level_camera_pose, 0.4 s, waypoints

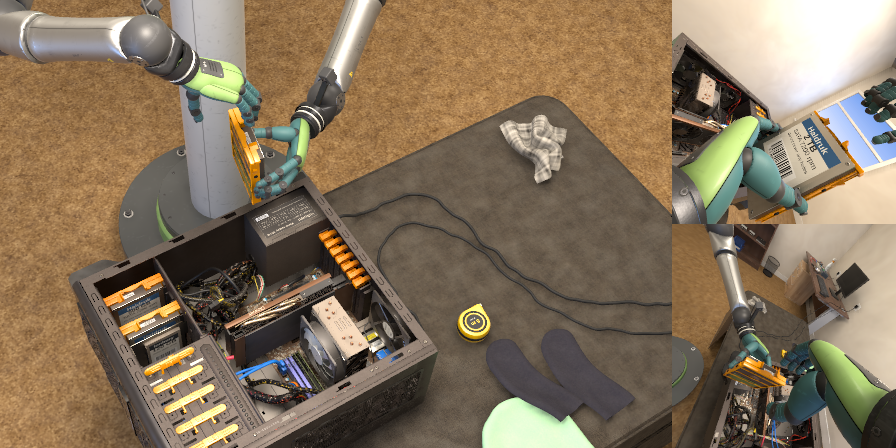R -119 1236 1081, 0 100 0, 97 0 24, 60, tips 15 9 124, 21 84 126, 4 84 125, -12 85 122, -28 87 109. L -75 1394 1109, -91 -12 -40, -39 -12 91, 96, tips 14 14 122, 20 -104 125, 3 -104 125, -13 -104 122, -29 -101 104. Camera 2211, 4 82 57, 100 -5 0
R470809520500600500597500524060t500500500i500500500m500500500r500500500l500500500 L481848527409488460461488591096t500500500i500500500m500500500r500500500l500500500

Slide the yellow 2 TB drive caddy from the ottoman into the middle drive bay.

R472811522500600500596500528060l500501500 L473847524406483471471498596088t502442500i500537503m500517501r501509502l500503502
